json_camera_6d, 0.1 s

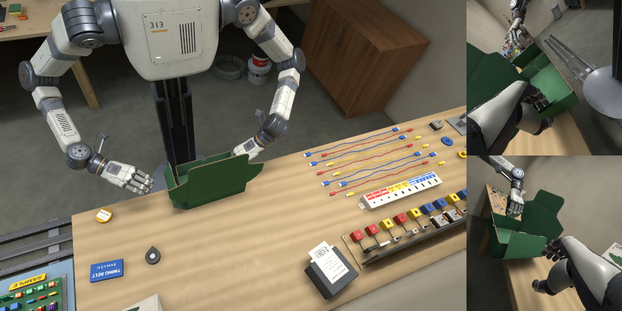R -321 98 996, 42 53 73, 86 3 -52, 55, tips 15 12 125, 21 82 125, 4 82 125, -13 83 122, -27 85 109. L 31 28 1106, -8 59 81, 92 -26 28, 23, tips 15 -28 124, 21 -66 125, 4 -66 125, -12 -66 122, -27 -68 109. Base. Camera 1002, 7 -58 -81
{"right": {"position": [-0.321, 0.098, 0.996], "rotation": [0.301, -0.845, 0.443, 0.855, 0.034, -0.517], "gripper": 0.055, "thumb": [0.015, 0.012, 0.125], "index": [0.021, 0.082, 0.125], "middle": [0.004, 0.082, 0.125], "ring": [-0.013, 0.083, 0.122], "little": [-0.027, 0.085, 0.109]}, "left": {"position": [0.031, 0.028, 1.106], "rotation": [-0.372, -0.768, 0.521, 0.925, -0.259, 0.279], "gripper": 0.023, "thumb": [0.015, -0.028, 0.124], "index": [0.021, -0.066, 0.125], "middle": [0.004, -0.066, 0.125], "ring": [-0.012, -0.066, 0.122], "little": [-0.027, -0.068, 0.109]}, "base": [0.000, 0.000, 0.000]}

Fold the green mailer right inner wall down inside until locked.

{"right": {"position": [-0.321, 0.101, 1.000], "rotation": [0.146, -0.836, 0.529, 0.896, -0.115, -0.429], "gripper": 0.056, "thumb": [0.015, 0.011, 0.124], "index": [0.021, 0.082, 0.125], "middle": [0.004, 0.082, 0.125], "ring": [-0.013, 0.083, 0.122], "little": [-0.027, 0.085, 0.109]}, "left": {"position": [0.033, 0.033, 1.112], "rotation": [-0.375, -0.770, 0.516, 0.925, -0.269, 0.270], "gripper": 0.026, "thumb": [0.015, -0.028, 0.125], "index": [0.021, -0.066, 0.126], "middle": [0.003, -0.071, 0.129], "ring": [-0.012, -0.066, 0.122], "little": [-0.027, -0.068, 0.109]}, "base": [0.000, 0.000, 0.000]}
